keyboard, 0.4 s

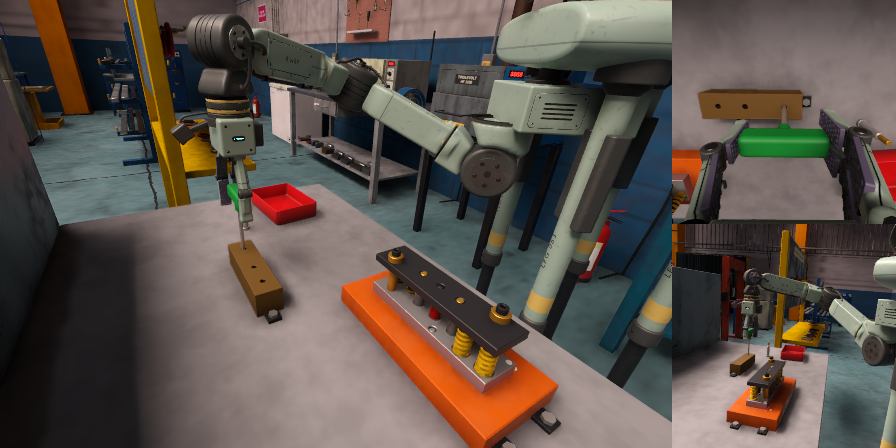R -161 229 522, 0 100 -1, -50 0 87, 74. Base. Camera 364, 1 45 89, 100 -3 0

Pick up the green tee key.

> d1 r36 x12
